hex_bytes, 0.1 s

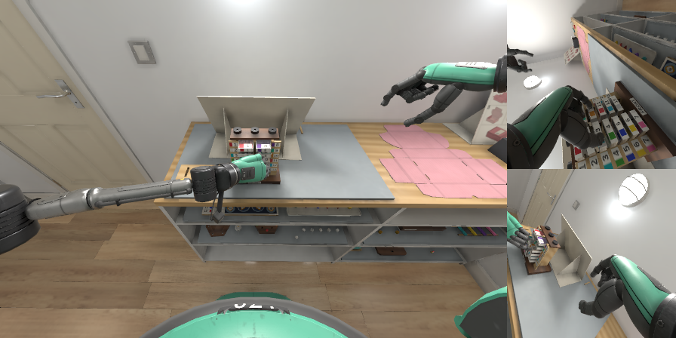R 345 203 374, -22 94 28, -60 -35 72, 35, tips 15 12 124, 15 81 125, 7 44 74, -10 40 66, -21 39 60. L 2 401 383, 2 50 87, -100 1 3, 38, tips 15 -10 124, 15 -84 125, 7 -43 74, -10 -40 66, -21 -39 60. Base. Head 0 45. Camera 544, 0 74 68, 100 0 0

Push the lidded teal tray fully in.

800800800800800800A1D8008008008008008008008008008008008008008008007E180583C8008008009B1800800800800800800800800800800800800800800800800800800800800
